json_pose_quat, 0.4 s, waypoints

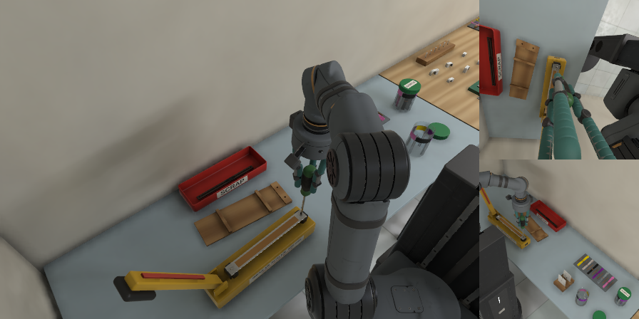R 14 -344 226, -1 0 -100, -83 56 0, 31. Base. Camera 452 -4 924, -38 -54 -75, -80 60 -4
{"arm": {"position": [0.014, -0.344, 0.226], "rotation": [0.004, 0.470, -0.882, 0.001], "gripper": 0.031}, "base": [0.000, 0.000, 0.000]}

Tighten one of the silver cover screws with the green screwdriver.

{"arm": {"position": [0.015, -0.343, 0.224], "rotation": [0.000, 0.023, -1.000, 0.002], "gripper": 0.020}}
